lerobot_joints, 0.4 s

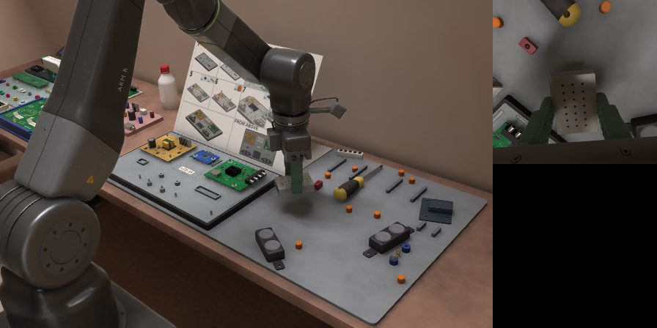R joints -4 43 90 -1 47 44, 552 -29 771, -1 -1 -100, -62 -78 1, 46. Torso joints 351. Base. Camera -167 -620 1355, 61 61 -50, 68 -73 -7
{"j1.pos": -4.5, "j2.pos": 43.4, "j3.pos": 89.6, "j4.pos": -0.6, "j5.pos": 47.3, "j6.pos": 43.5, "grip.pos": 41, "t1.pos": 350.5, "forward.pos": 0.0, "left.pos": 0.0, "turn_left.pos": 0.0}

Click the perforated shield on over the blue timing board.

{"j1.pos": -17.7, "j2.pos": 44.0, "j3.pos": 87.5, "j4.pos": 0.2, "j5.pos": 48.5, "j6.pos": 80.3, "grip.pos": 33, "t1.pos": 350.5, "forward.pos": -0.1, "left.pos": 0.1, "turn_left.pos": 0.0}
